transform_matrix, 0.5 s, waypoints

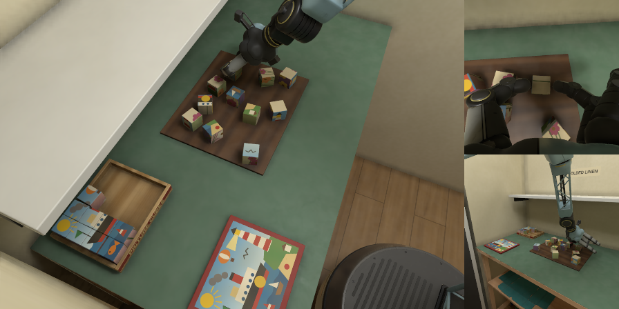R 901 -175 67, 64 -1 -77, 1 -100 2, 40, tips 0 -32 158, 30 125 157, 0 31 160, -30 124 157. Camera 482 459 738, 29 -45 -84, -83 -56 1
matrix: 0.766 0.015 0.643 0.901 0.026 -1.000 -0.007 -0.175 0.643 0.022 -0.766 0.067; gripper: 0.040; thumb: 0.000 -0.032 0.158; index: 0.030 0.125 0.157; middle: 0.000 0.031 0.160; ring: -0.030 0.124 0.157

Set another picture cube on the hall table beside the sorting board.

matrix: 0.766 0.015 0.643 0.903 0.026 -1.000 -0.008 -0.176 0.643 0.022 -0.766 0.052; index: 0.030 0.124 0.158; middle: 0.000 0.030 0.160
